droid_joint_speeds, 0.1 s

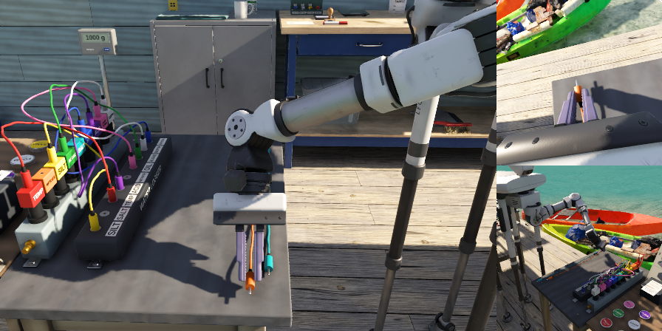R joints -64 106 114 115 -63 -83 53, 713 220 32, 19 58 -79, 95 -32 -1, 12. Torso joints 629. Base. Camera 862 699 479, -26 -85 -46, -95 30 -1

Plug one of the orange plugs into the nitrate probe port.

[-0.11, 0.17, -0.50, -0.27, -1.06, -0.15, -0.01, 1.00, -0.010, 0.000, 0.000, 0.00]
